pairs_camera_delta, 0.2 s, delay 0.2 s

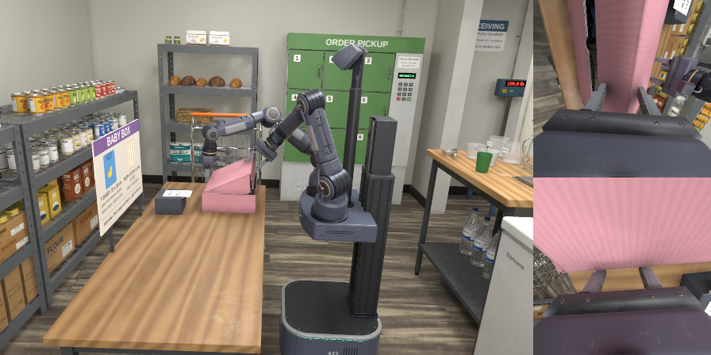R -281 6 1925, -9 95 30, -1 30 -95, 59. L -71 -61 1902, -68 70 23, -74 -65 -20, 57. Base. Camera 666, 4 -95 -30

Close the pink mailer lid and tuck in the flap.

R: position x=+1 y=+0 z=+0 rotation rx=+0.0 ry=+0.0 rz=-0.1 | L: position x=+3 y=+14 z=+4 rotation rx=+0.1 ry=-1.3 rz=+4.2 grip=-1 | base forward=+0 left=+0 turn_left=+0.0
